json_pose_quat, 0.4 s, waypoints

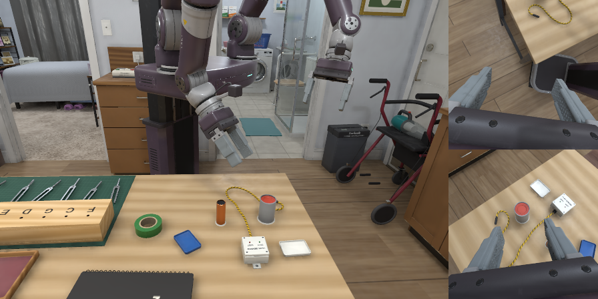R 311 -271 154, 67 -2 -75, 10 -99 11, 63. L 419 34 238, -4 -40 -91, -100 0 4, 94. Camera 578 -792 438, -47 78 -42, 85 53 3
{"right": {"position": [0.311, -0.271, 0.154], "rotation": [0.036, 0.932, 0.068, 0.355], "gripper": 0.063}, "left": {"position": [0.419, 0.034, 0.238], "rotation": [0.160, 0.693, -0.690, 0.130], "gripper": 0.094}}

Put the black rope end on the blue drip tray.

{"right": {"position": [0.358, -0.195, 0.113], "rotation": [-0.035, 0.933, 0.109, 0.342], "gripper": 0.060}, "left": {"rotation": [0.161, 0.693, -0.690, 0.131]}}
